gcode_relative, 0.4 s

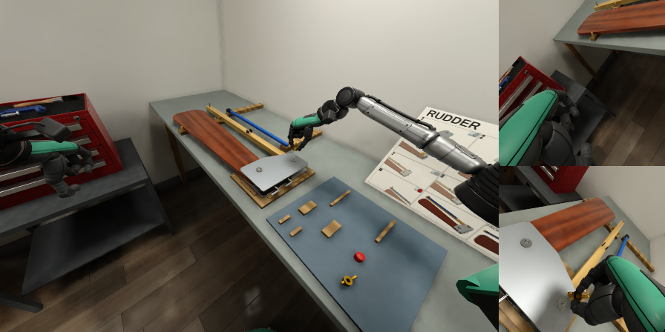R 596 -338 111, 2 1 -100, 79 61 2, 3, tips 16 34 125, 17 60 126, 7 45 62, -10 43 56, -22 42 50. L 505 266 151, 0 -1 -100, -100 1 0, 28, tips 16 -17 107, 16 -76 108, 6 -43 74, -10 -40 66, -22 -39 60. Base. Head -15 33. Camera 143 -24 441, 74 -22 -64, -26 -96 3

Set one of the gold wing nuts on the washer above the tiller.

T1 G91 G1 X4.5 Y3.2 Z-26.3 A0.5 B-0.2 C-0.5 S0.0
T2 G91 G1 X0.0 Y0.0 Z0.0 A0.0 B0.0 C0.0 S27.9
